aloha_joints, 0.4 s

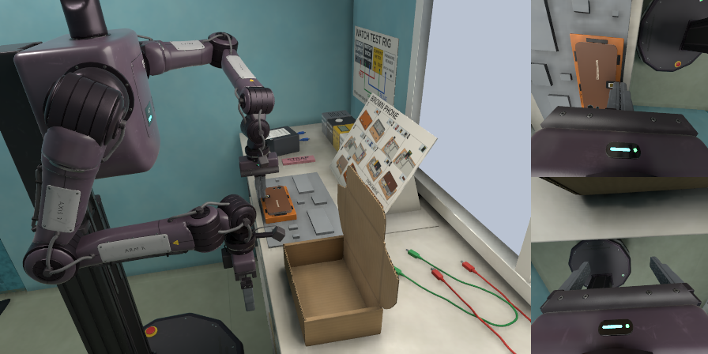R joints -30 -1 -2 124 -22 -94 23, 292 -185 753, 0 0 -100, 0 -100 0, 110. L joints 87 34 -110 112 -70 -11 74, 382 113 825, 0 0 -100, -100 5 0, 1. Torso joints 728. Base. Camera 276 -855 1395, 11 88 -47, 98 -17 -8
[1.513, 0.594, -1.925, 1.951, -1.225, -0.187, 1.288, 0.01, -0.531, -0.010, -0.032, 2.162, -0.384, -1.636, 0.406, 1.00, 0.728, 0.000, 0.000, 0.000]

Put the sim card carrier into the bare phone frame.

[1.511, 0.756, -1.999, 2.025, -1.160, -0.240, 1.182, 0.00, -0.528, -0.007, -0.032, 2.155, -0.384, -1.632, 0.408, 1.00, 0.730, 0.000, 0.000, 0.000]
